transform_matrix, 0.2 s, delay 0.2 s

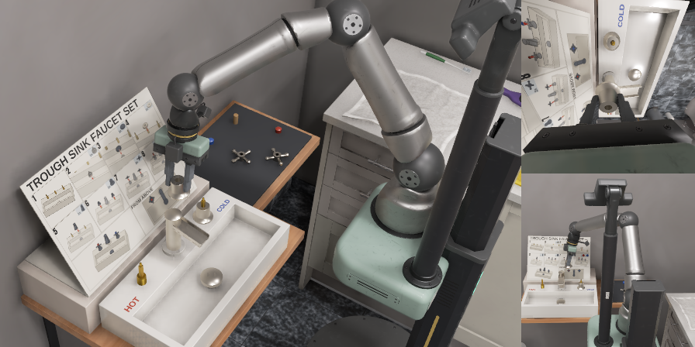R 470 337 261, -5 20 -98, -99 -14 2, 33. Camera -207 1254 1382, 33 -64 -69, -85 -52 7
matrix: 0.134 -0.990 -0.051 0.470 -0.968 -0.142 0.205 0.337 -0.210 0.022 -0.977 0.261; gripper: 0.033

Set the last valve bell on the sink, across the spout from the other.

matrix: 0.407 -0.905 -0.127 0.460 -0.875 -0.426 0.231 0.424 -0.262 0.017 -0.965 0.251; gripper: 0.023
